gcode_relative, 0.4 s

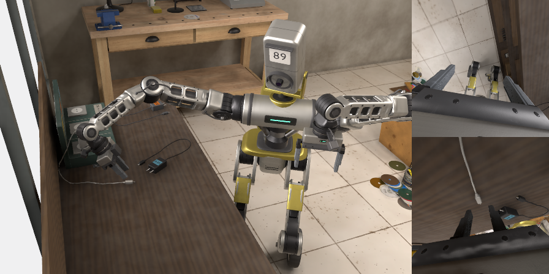R 338 -548 837, -13 50 -85, -97 -25 0, 37. L 387 116 1010, 0 0 -100, 0 -100 0, 110. Base. Camera 1408 -64 1760, -82 -14 -56, -18 98 2

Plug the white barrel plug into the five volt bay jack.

T1 G91 G1 X-0.5 Y7.5 Z-31.0 A0.0 B0.1 C1.8 S37.0
